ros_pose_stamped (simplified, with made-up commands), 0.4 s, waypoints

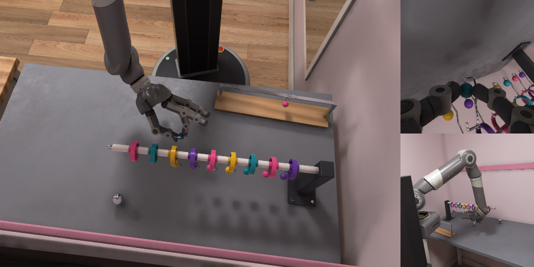R 583 -187 904, 68 45 -58, -12 85 51, 14, tips 0 -21 175, 30 99 175, 0 17 178, -30 99 175. Base. Camera 957 -191 1784, -37 7 -92, 20 98 0
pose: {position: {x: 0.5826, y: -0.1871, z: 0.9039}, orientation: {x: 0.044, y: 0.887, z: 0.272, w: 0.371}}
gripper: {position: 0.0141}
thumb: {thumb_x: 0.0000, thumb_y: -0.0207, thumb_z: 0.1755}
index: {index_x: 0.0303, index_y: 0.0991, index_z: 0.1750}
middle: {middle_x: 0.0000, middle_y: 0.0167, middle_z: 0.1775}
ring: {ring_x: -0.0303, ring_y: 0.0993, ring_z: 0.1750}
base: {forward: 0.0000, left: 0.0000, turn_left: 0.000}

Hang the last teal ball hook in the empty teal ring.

pose: {position: {x: 0.6126, y: -0.2301, z: 0.9210}, orientation: {x: -0.037, y: 0.856, z: 0.165, w: 0.488}}
gripper: {position: 0.0003}
thumb: {thumb_x: 0.0000, thumb_y: -0.0110, thumb_z: 0.1719}
index: {index_x: 0.0303, index_y: 0.0990, index_z: 0.1751}
middle: {middle_x: 0.0000, middle_y: 0.0024, middle_z: 0.1715}
ring: {ring_x: -0.0303, ring_y: 0.0991, ring_z: 0.1751}
base: {forward: -0.0002, left: 0.0000, turn_left: 0.000}
